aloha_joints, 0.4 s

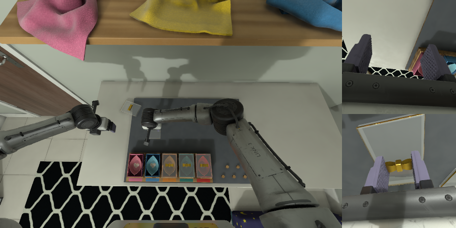R joints 65 -2 -110 76 68 -67 -93, 421 98 77, 0 0 -100, 1 100 0, 38. L joints 63 66 -96 116 65 -69 55, 392 335 167, 0 0 -100, -1 -100 0, 81. Torso joints 499. Base. Head 0 69. Camera 216 0 822, 36 0 -93, 0 -100 0
[1.100, 1.151, -1.670, 2.024, 1.143, -1.196, 0.958, 0.86, 1.133, -0.029, -1.921, 1.326, 1.188, -1.166, -1.619, 0.41, 0.499, 0.000, 0.000, 0.000, 0.001, 1.199]

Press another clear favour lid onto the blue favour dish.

[1.100, 1.151, -1.670, 2.024, 1.142, -1.197, 0.959, 0.86, 1.127, -0.011, -1.974, 1.637, 1.075, -1.244, -1.309, 0.39, 0.499, 0.000, 0.000, 0.000, 0.003, 1.199]
